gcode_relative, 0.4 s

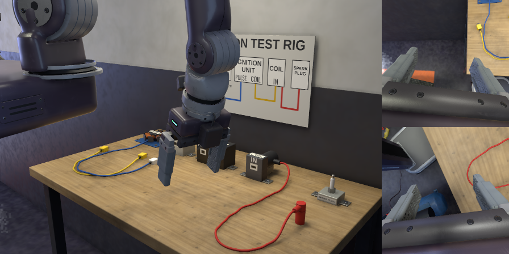R 157 -380 177, 13 27 -95, 90 -44 0, 94. L 296 347 301, 68 2 -73, -27 -92 -28, 94. Base. Camera -368 -706 437, 82 50 -28, 52 -85 -1

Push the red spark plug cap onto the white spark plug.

T1 G91 G1 X27.7 Y-117.6 Z-53.0 A-21.7 B7.6 C36.8 S94.0
T2 G91 G1 X0.0 Y-0.3 Z0.1
